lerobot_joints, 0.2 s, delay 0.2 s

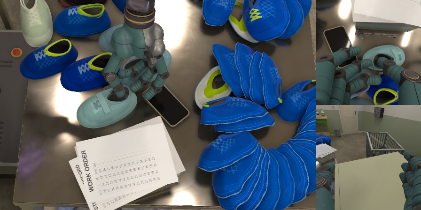R joints 10 39 -10 123 97 59 -83, 691 -46 1171, 49 82 -29, 87 -50 6, 202, tips 0 -119 232, 37 116 235, 0 116 235, -37 116 235. L joints 69 34 -17 121 82 32 -48, 242 675 885, 41 -6 -91, 33 -92 21, 16, tips 0 43 235, 37 -34 235, 0 -1 227, -37 24 197. Torso joints 242. Camera 934 701 2321, -40 3 -91, -1 100 4
{"right_j1.pos": 9.9, "right_j2.pos": 39.0, "right_j3.pos": -10.4, "right_j4.pos": 122.7, "right_j5.pos": 96.6, "right_j6.pos": 58.8, "right_j7.pos": -82.5, "right_grip.pos": 100, "right_thumb_x.pos": 0.0, "right_thumb_y.pos": -119.0, "right_thumb_z.pos": 232.1, "right_index_x.pos": 36.8, "right_index_y.pos": 116.3, "right_index_z.pos": 234.7, "right_middle_x.pos": 0.0, "right_middle_y.pos": 116.3, "right_middle_z.pos": 234.7, "right_ring_x.pos": -36.8, "right_ring_y.pos": 116.3, "right_ring_z.pos": 234.7, "left_j1.pos": 68.8, "left_j2.pos": 34.4, "left_j3.pos": -17.0, "left_j4.pos": 120.5, "left_j5.pos": 81.8, "left_j6.pos": 31.7, "left_j7.pos": -48.3, "left_grip.pos": 8, "left_thumb_x.pos": 0.0, "left_thumb_y.pos": 42.9, "left_thumb_z.pos": 234.7, "left_index_x.pos": 36.8, "left_index_y.pos": -33.6, "left_index_z.pos": 234.6, "left_middle_x.pos": 0.0, "left_middle_y.pos": -1.2, "left_middle_z.pos": 227.1, "left_ring_x.pos": -36.8, "left_ring_y.pos": 24.2, "left_ring_z.pos": 196.8, "t1.pos": 241.8}

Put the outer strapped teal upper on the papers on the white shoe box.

{"right_j1.pos": 9.9, "right_j2.pos": 39.0, "right_j3.pos": -10.4, "right_j4.pos": 122.7, "right_j5.pos": 96.6, "right_j6.pos": 58.8, "right_j7.pos": -82.5, "right_grip.pos": 100, "right_thumb_x.pos": 0.0, "right_thumb_y.pos": -119.0, "right_thumb_z.pos": 232.1, "right_index_x.pos": 36.8, "right_index_y.pos": 116.3, "right_index_z.pos": 234.7, "right_middle_x.pos": 0.0, "right_middle_y.pos": 116.3, "right_middle_z.pos": 234.7, "right_ring_x.pos": -36.8, "right_ring_y.pos": 116.3, "right_ring_z.pos": 234.7, "left_j1.pos": 68.8, "left_j2.pos": 34.4, "left_j3.pos": -17.0, "left_j4.pos": 120.5, "left_j5.pos": 81.9, "left_j6.pos": 31.7, "left_j7.pos": -48.3, "left_grip.pos": 0, "left_thumb_x.pos": 0.0, "left_thumb_y.pos": 21.2, "left_thumb_z.pos": 233.1, "left_index_x.pos": 36.9, "left_index_y.pos": -33.7, "left_index_z.pos": 234.6, "left_middle_x.pos": 0.0, "left_middle_y.pos": -0.8, "left_middle_z.pos": 227.1, "left_ring_x.pos": -36.9, "left_ring_y.pos": 24.3, "left_ring_z.pos": 196.7, "t1.pos": 241.7}
